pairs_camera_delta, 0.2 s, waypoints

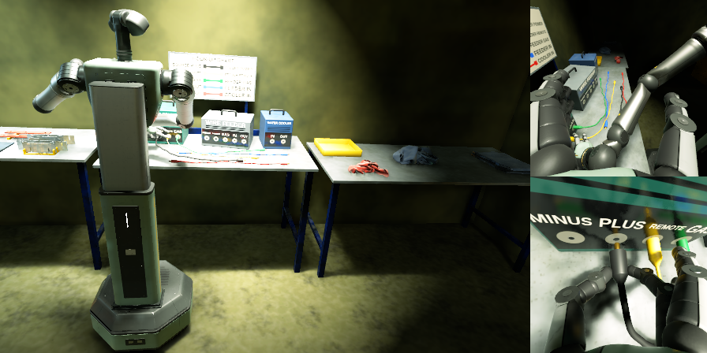R -728 -264 2298, 17 40 90, 97 -22 -9, 18, tips 0 -17 144, 23 78 146, 0 19 146, -23 84 143. L -742 -553 1957, 97 17 15, 6 46 -88, 126, tips 0 76 145, 23 -74 147, 0 -74 147, -23 -74 147. Base. Camera 1669, 7 -91 -41

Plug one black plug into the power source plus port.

R: position x=+0 y=-4 z=+8 rotation rx=+0.1 ry=-0.3 rz=+0.0 grip=-14 thumb thumb_x=+0 thumb_y=+25 thumb_z=-12 index index_x=+0 index_y=+0 index_z=+0 middle middle_x=+0 middle_y=-40 middle_z=-24 ring ring_x=+0 ring_y=+3 ring_z=-2 | L: position x=-1 y=+0 z=+0 rotation rx=+0.0 ry=+0.0 rz=+0.1 | base forward=+0 left=+0 turn_left=+0.0
